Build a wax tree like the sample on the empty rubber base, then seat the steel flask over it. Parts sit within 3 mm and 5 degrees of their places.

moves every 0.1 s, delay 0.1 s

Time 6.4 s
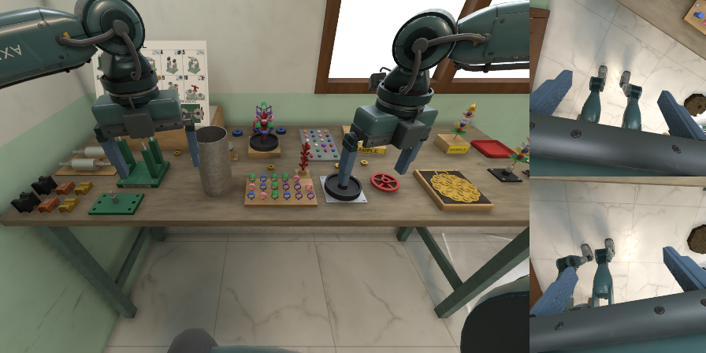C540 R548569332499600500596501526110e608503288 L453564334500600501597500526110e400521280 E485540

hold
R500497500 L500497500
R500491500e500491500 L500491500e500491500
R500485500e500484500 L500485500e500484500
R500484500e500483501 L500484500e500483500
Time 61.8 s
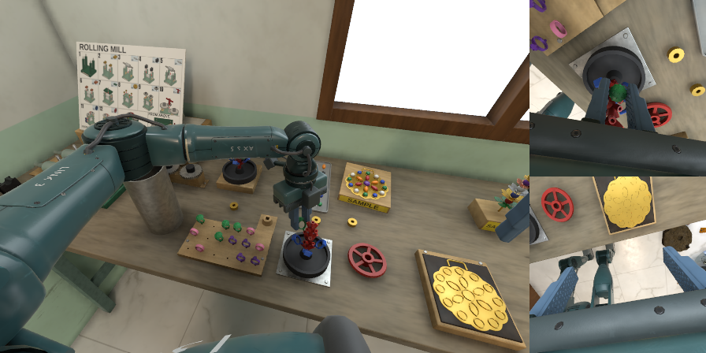C541 R594568293499600500596501473110e623503223 L521614336508599489585498552022e443554326 E516541

L502504497
L501503498
hold
L500500500
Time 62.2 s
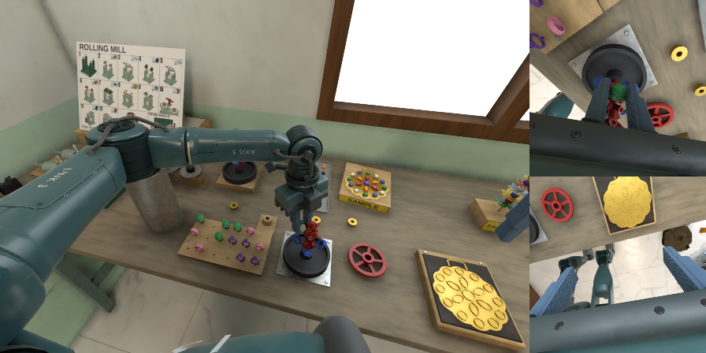C541 R594568293499600500596501473110e623503223 L522615335508599489585498552022e443555326 E516541

hold
hold
L500500500500500500504
hold
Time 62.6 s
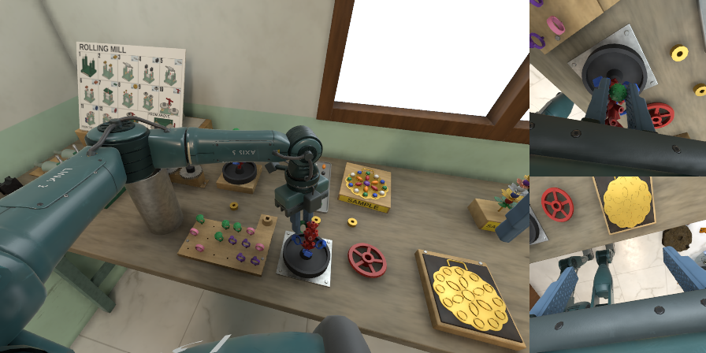C541 R594568293499600500596501473110e623503223 L522615335508599489585498552022e443555326 E516541

hold
L498494502
L496486506
L492481509499504500500
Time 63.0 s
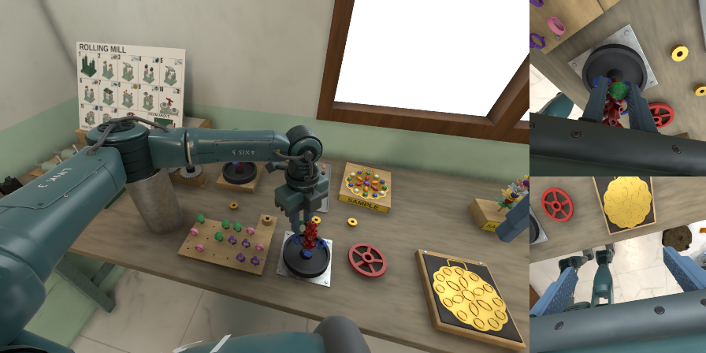C541 R594568293499600500596501473110e623503223 L521614335508599489585499552026e443554326 E516541

L488480510498509500500
L480486510498514500500
L470495508497517500500
L464503507496519500500
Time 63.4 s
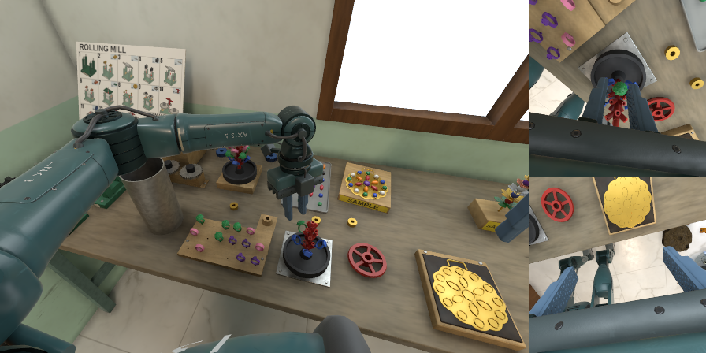C541 R594568293499600500596501473110e623503223 L518607339508599487589499545026e440551326 E516541

L462507506496519500500
L462509506497520500500
L462510505497520500500
L462512505496520500500
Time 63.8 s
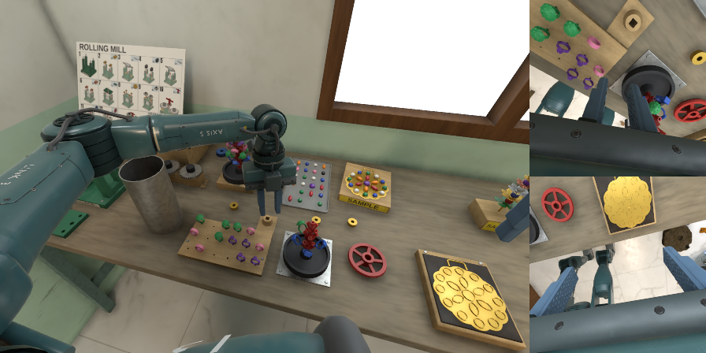C541 R594568293499600500596501473110e623503223 L501609342503598480599501516026e429551325 E516541

L463513505496519500500
L467517505497519500500
L473520504497518500500
L483520502498514500500
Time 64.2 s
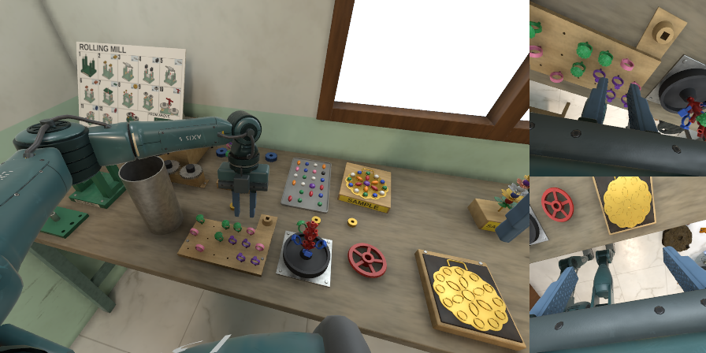C541 R594568293499600500596501473110e623503223 L486615344497597475599500488026e421553322 E516541

L493517501499508500500e501503500
L499511500
L501504500
hold
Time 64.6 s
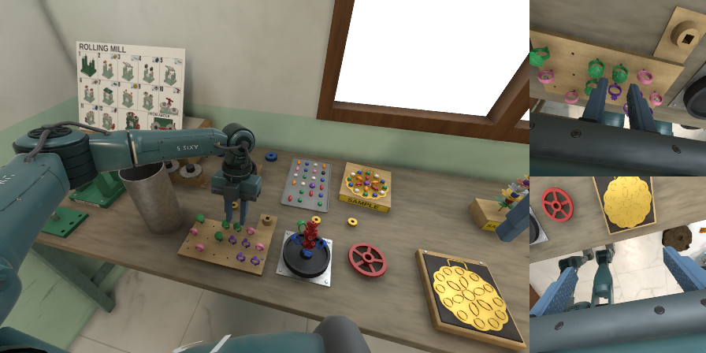C541 R594568293499600500596501473110e623503223 L481622345493596474597500474026e421555322 E516541

L500500500
hold
L500504500
L500511499
L500516499
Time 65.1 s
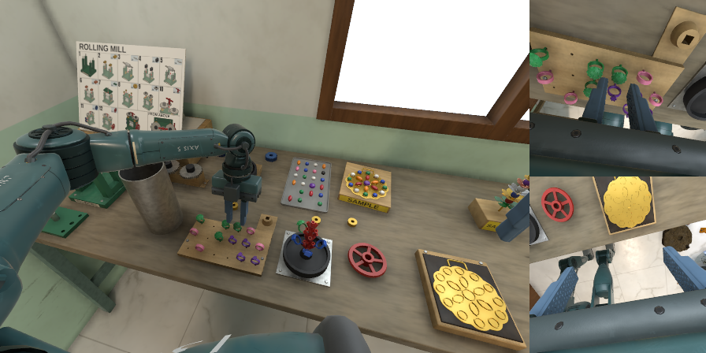C541 R594568293499600500596501473110e623503223 L481622345493596474597500474026e421555322 E516541

L501516500
L501513500
L500509500
L500505500
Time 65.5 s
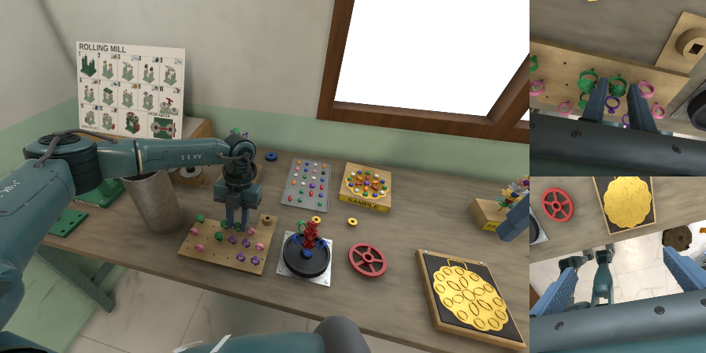C541 R594568293499600500596501473110e623503223 L481629345493596474597500474026e422558322 E516541

hold
hold
L500500500500500500495
hold
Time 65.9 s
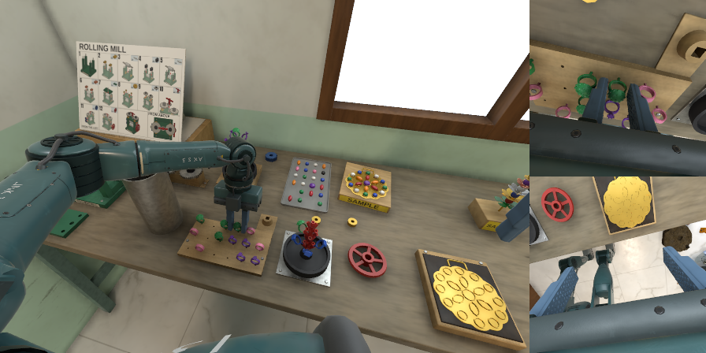C541 R594568293499600500596501473110e623503223 L481630345493596474597500474026e422559321 E516541

hold
hold
L499491500
L500483500
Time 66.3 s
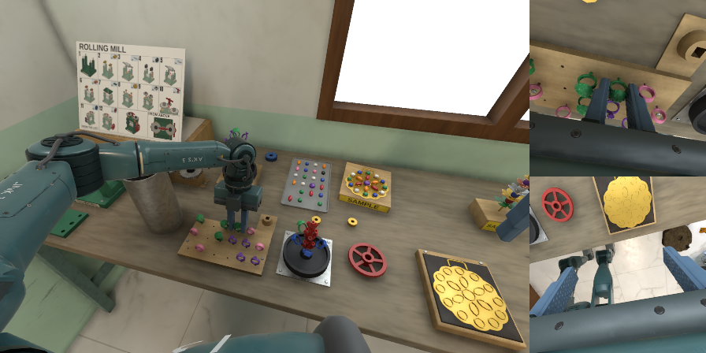C541 R594568293499600500596501473110e623503223 L481630345493596474597500474022e422559321 E516541

L504476498504496500500
L508475494507492501500
L517477487510489502500
L526480480512488502500
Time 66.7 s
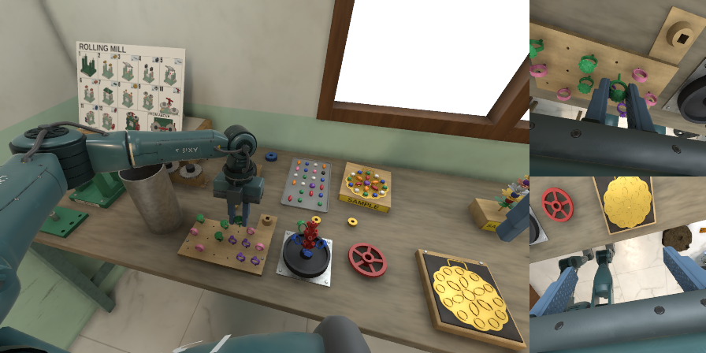C541 R594568293499600500596501473110e623503223 L483621343494598479598502480022e420555322 E516541

L533484475513487501500
L536487474513487501500
L537489474512486502500
L538489474512486502500
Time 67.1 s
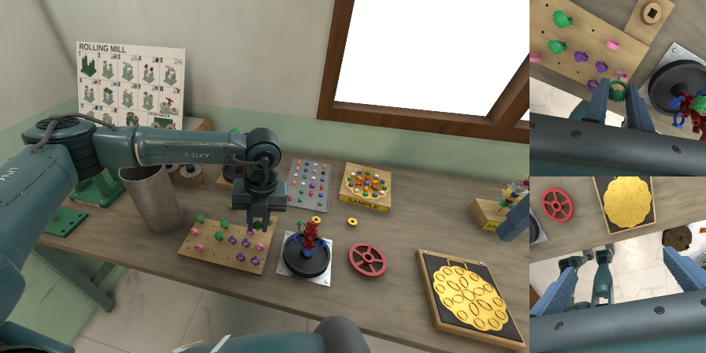C541 R594568293499600500596501473110e623503223 L497614333494600498600506501022e425552324 E516541

L538491475513486501500
L538491476513487501500
L538492479513487501500
L539493483513486501500
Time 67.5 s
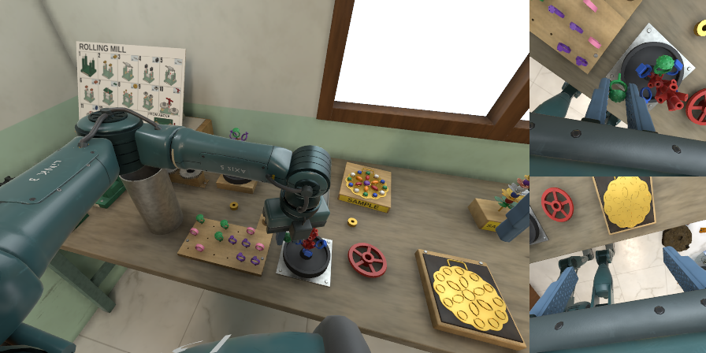C541 R594568293499600500596501473110e623503223 L513609322490598515598506521022e442550327 E516541

L538495488513486501500
L535497493513487501500
L525503500512487502500
L515509506511488501500e529495492
